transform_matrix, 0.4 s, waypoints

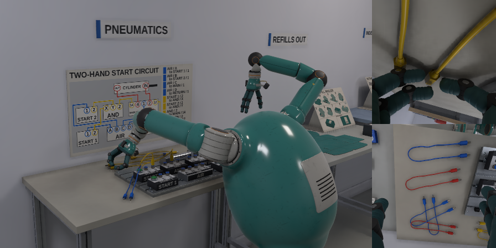R 319 -376 1109, 0 0 -100, 0 100 0, 126, tips 0 -75 146, 12 74 147, -12 74 147. L 673 214 857, 20 61 -76, -98 7 -20, 12, tips 0 16 129, 12 -19 130, -12 -8 127. Base. Camera -709 1297 1489, 64 -73 -24, -75 -66 2
right matrix: -1.000 0.000 0.002 0.319 0.000 1.000 0.000 -0.376 -0.002 0.000 -1.000 1.109; gripper: 0.126; thumb: 0.000 -0.075 0.146; index: 0.012 0.074 0.147; middle: -0.012 0.074 0.147
left matrix: 0.069 -0.977 0.202 0.673 -0.785 0.071 0.615 0.214 -0.615 -0.201 -0.762 0.857; gripper: 0.012; thumb: 0.000 0.016 0.129; index: 0.012 -0.019 0.130; middle: -0.012 -0.008 0.127
base: 0.000 0.000 0.000

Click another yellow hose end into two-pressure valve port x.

right matrix: -1.000 0.000 0.000 0.321 0.000 1.000 0.000 -0.376 0.000 0.000 -1.000 1.108
left matrix: 0.056 -0.980 0.189 0.674 -0.783 0.075 0.617 0.214 -0.619 -0.183 -0.763 0.851; gripper: 0.007; thumb: 0.000 0.010 0.130; index: 0.012 -0.017 0.131; middle: -0.012 -0.009 0.131
